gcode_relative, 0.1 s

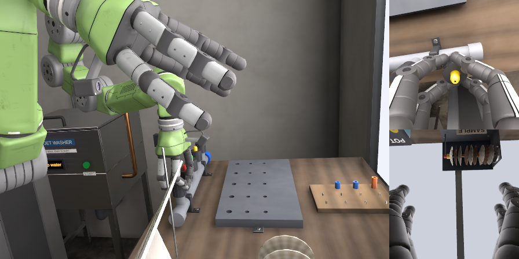R 568 -362 368, 82 0 -57, 0 100 0, 126, tips 18 -74 147, 18 74 147, -18 74 147, -18 -74 147. L 388 28 70, -1 0 -100, -17 -99 0, 1, tips 24 2 141, 18 -15 146, -18 2 141, -18 14 146. Base. Camera 612 -675 409, -22 94 -26, 97 20 -10

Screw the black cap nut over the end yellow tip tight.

T2 G91 G1 X0.0 Y0.0 Z0.0 A0.0 B0.0 C0.0 S44.0
T2 M100 (thumb) 0.0 8.0 0.3
T2 M100 (index) 0.0 -9.8 0.0
T2 M100 (middle) 0.0 -8.1 0.4
T2 M100 (ring) 0.0 9.6 0.5
